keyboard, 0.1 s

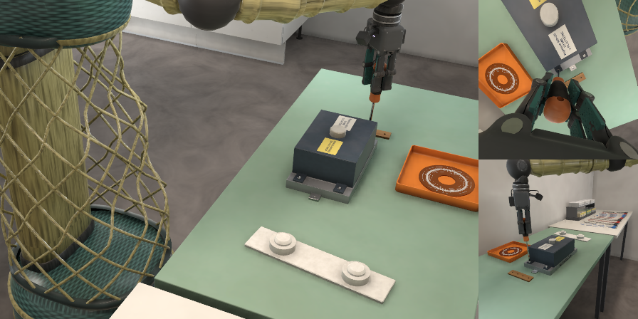R 353 692 1439, 1 100 0, -34 0 94, 30. Camera 1701, 2 54 84, 100 -3 0

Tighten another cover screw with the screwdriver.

> s1 e11 x9
